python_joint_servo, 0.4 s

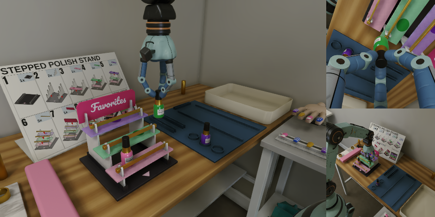R joints -15 10 109 -4 52 6, 404 104 211, -1 -1 -100, 98 19 -1, 12, tips 0 -13 146, 13 8 146, -12 7 145. Torso joints 222. Base. Camera -47 385 393, 77 -50 -40, -54 -84 1
arm.servo_j([-0.254, 0.169, 1.900, -0.062, 0.915, 0.100])
arm.gripper.move(0.012)
arm.move_thumb(0.000, -0.013, 0.146)
arm.move_index(0.013, 0.008, 0.146)
arm.move_middle(-0.012, 0.007, 0.145)
torso.move(0.222)
base.move(0.000, 0.000, 0.000)

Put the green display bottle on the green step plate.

arm.servo_j([-0.349, 0.267, 1.759, -0.072, 0.959, 0.178])
arm.gripper.move(0.000)
arm.move_thumb(0.000, 0.003, 0.137)
arm.move_index(-0.007, -0.004, 0.133)
arm.move_middle(0.007, -0.003, 0.133)
